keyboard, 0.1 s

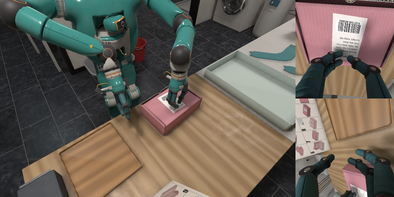R -95 535 393, 26 79 -56, -30 61 73, 42, tips 0 -34 146, 12 35 147, -12 14 146. L 121 577 480, 6 100 -8, 76 1 65, 10, tips 0 14 146, 12 -13 147, -12 -12 147. Base. Camera 1480, -1 75 66, 100 2 0

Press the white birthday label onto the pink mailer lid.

R> z23 middle 0 5 -1 L> f5 s1 z30
